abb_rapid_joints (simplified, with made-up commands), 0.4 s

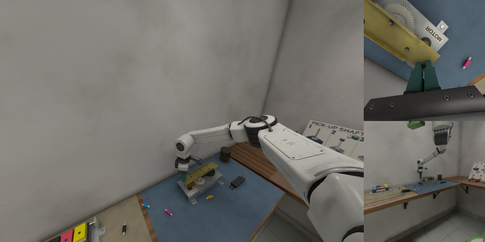R joints 74 88 -116 74 -85 65 154, 766 -317 983, 0 0 -100, -45 89 0, 9. Torso joints 574. Base. Camera 493 117 1533, 51 -78 -37, -84 -55 0
MoveAbsJ [73.5,87.9,-115.9,74.5,-84.7,64.5,153.6], v10, fine, tool0;
g_MoveTo 8.9;
Set_torso [573.7];
Set_base [0.0,0.0,0.0];

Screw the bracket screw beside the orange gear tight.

MoveAbsJ [73.5,87.8,-115.9,74.5,-84.8,64.5,149.7], v10, fine, tool0;
g_MoveTo 23.9;
